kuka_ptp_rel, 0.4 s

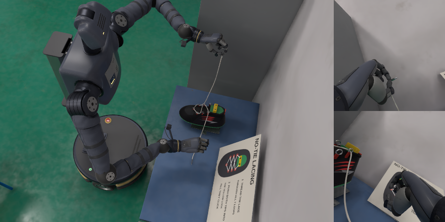R joints 27 38 -61 95 -58 -35 110, 614 -121 106, 73 24 -64, 63 10 77, 4, tips 17 33 106, 18 61 108, 6 43 74, -10 40 66, -22 39 60. L joints 53 69 -54 124 0 -38 93, 604 236 398, 75 -33 -58, -63 -8 -77, 0, tips 17 -37 106, 19 -52 108, 7 -45 63, -10 -43 56, -22 -42 50. Torso joints 759. Base. Camera 519 -818 1637, -8 48 -87, 97 23 4

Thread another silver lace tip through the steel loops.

R: PTP_REL {A1 0.05, A2 -0.02, A3 0.02, A4 0.10, A5 0.24, A6 -0.03, A7 -0.25}
R: GRIP(4.6)
L: PTP_REL {A1 -9.62, A2 -0.65, A3 -1.79, A4 3.64, A5 -7.53, A6 -4.22, A7 1.31}
